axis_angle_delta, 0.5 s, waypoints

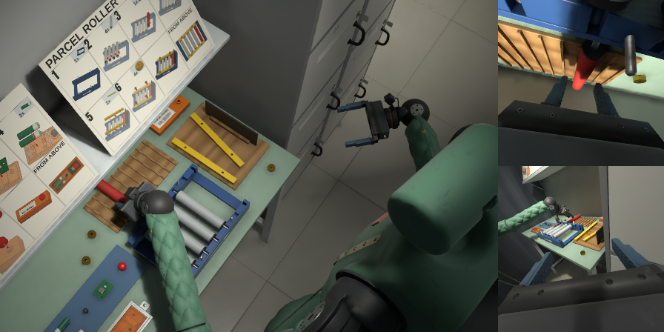R 422 -386 198, 64 75 -19, 76 -65 -2, 110. L 788 193 64, 68 7 -73, -11 99 0, 50. Base. Camera 129 505 1742, 25 -35 -90, -75 -66 5

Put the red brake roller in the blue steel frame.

right position: 0.0 0.0 0.0; rotation: 0.98 0.19 0.07 0.1
left position: 3.2 0.4 -3.2
base: 0.0 0.0 0.0
